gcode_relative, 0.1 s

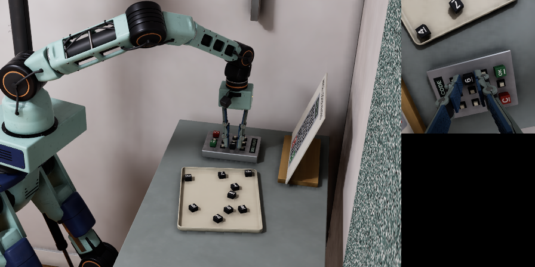R 473 387 56, 0 0 -100, -96 -27 0, 26. Base. Camera 1106 -1253 1067, -36 79 -49, 90 43 3

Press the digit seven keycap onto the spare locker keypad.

G4 P0
